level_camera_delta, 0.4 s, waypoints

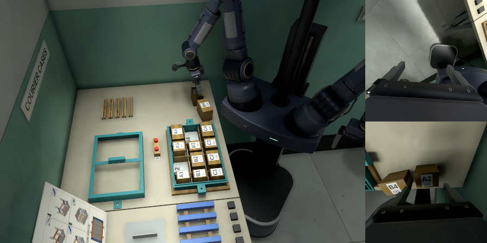R 73 1023 1179, 21 98 2, -16 1 99, 91. L 566 824 611, 0 100 0, -84 0 55, 110. Base. Camera 1135, 0 74 67, 100 0 0

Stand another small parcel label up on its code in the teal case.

R497547502501500500500 L499500499 B500500500
